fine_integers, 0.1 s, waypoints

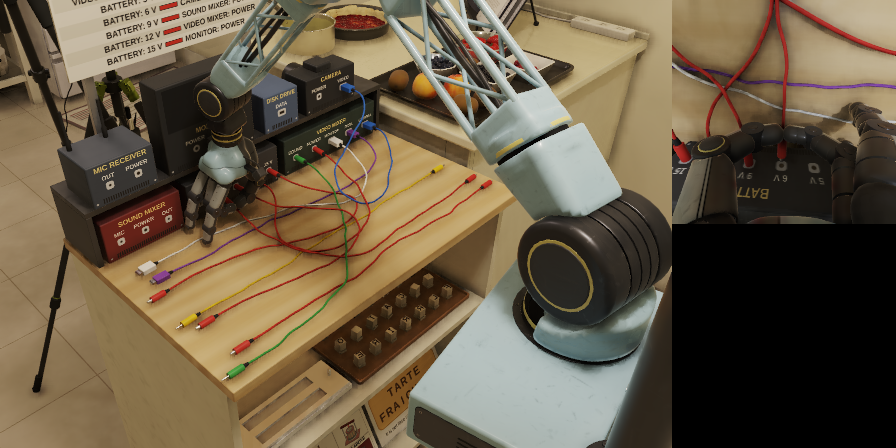R 805 -127 32, 7 -6 -100, 17 98 -4, 0, tips 0 -13 158, 30 94 177, 0 8 160, -30 94 176. Camera -56 687 832, 48 -65 -59, -81 -59 0
80473,-12705,3233,2618,30565,-768,0,0,-1256,15785,3034,9402,17698,0,834,16021,-3034,9376,17639

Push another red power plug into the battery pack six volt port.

80991,-12805,3156,2598,30537,-649,0,0,-790,15518,3034,9390,17656,0,83,15559,-3034,9479,17637
